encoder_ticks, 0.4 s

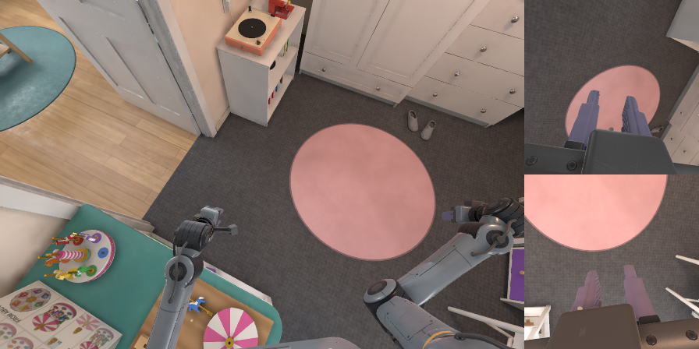R joints 4 5 62 100 -7 -91 -39, 279 -661 234, 13 -22 -97, -29 -94 18, 30. L joints -22 6 -17 121 2 -73 84, 368 138 204, 40 -13 -91, 84 -34 42, 30. Torso joints 673. Base. Head -6 69. Camera 216 -6 960, 36 -4 -93, -10 -100 0
2091,2108,2750,3186,1972,1007,1602,30,1794,2117,1858,3430,2066,1213,3006,30,673,0,0,2048,1984,2830

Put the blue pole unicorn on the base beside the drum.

2092,2108,2751,3187,1972,1008,1601,30,1794,2118,1857,3430,2067,1213,3007,30,673,0,0,2163,1984,2830
